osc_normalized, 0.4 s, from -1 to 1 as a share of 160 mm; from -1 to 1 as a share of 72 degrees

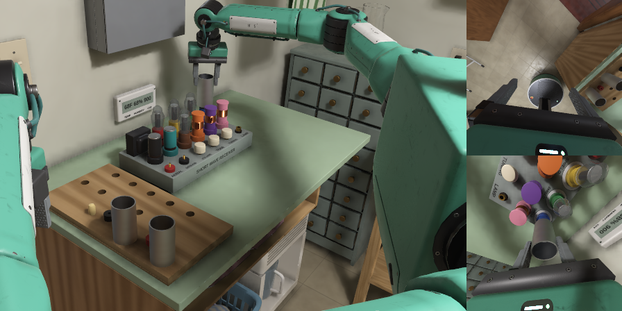R 552 -764 1082, 6 -19 -98, 96 30 0, 50. L 623 135 1165, 0 0 -100, 0 -100 0, 110. Base. Camera 310 555 1572, 9 -87 -49, -99 -14 6

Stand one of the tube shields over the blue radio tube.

[0.001, 0.004, -0.168, 0.000, 0.000, 0.000, 0.18, 0.000, 0.000, 0.000, 0.000, 0.000, 0.000, -1.00, 0.000, 0.000, 0.000]
